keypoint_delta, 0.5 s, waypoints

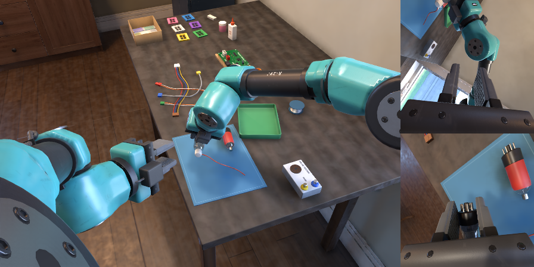R -26 625 664, -22 86 47, 95 29 -9, 29. L -89 456 430, 56 31 77, -5 -91 40, 26. Camera 708, -3 69 73, 100 4 0

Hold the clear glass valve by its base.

R554464473510507487444499473 L523499591544564436495556446
